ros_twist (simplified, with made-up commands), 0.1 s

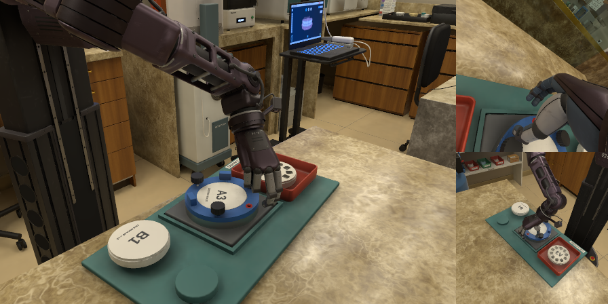R 546 -147 67, -1 1 -100, 70 -72 -2, 43, tips 15 7 104, 20 63 106, 5 62 105, -8 33 55, -18 33 50. Base. Camera 699 -678 427, -34 82 -45, 92 39 0

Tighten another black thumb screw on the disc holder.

twist: {linear: {x: 0.000, y: 0.000, z: 0.000}, angular: {x: 0.00, y: 0.00, z: 0.00}}
gripper: {position: 0.045}
thumb: {thumb_x: 0.003, thumb_y: 0.018, thumb_z: 0.003}
index: {index_x: 0.000, index_y: 0.000, index_z: 0.000}
middle: {middle_x: 0.000, middle_y: 0.000, middle_z: 0.000}
ring: {ring_x: 0.000, ring_y: 0.000, ring_z: 0.000}
little: {little_x: 0.000, little_y: 0.000, little_z: 0.000}
cmd_vel: {linear: {x: 0.000, y: 0.000}, angular: {z: 0.00}}
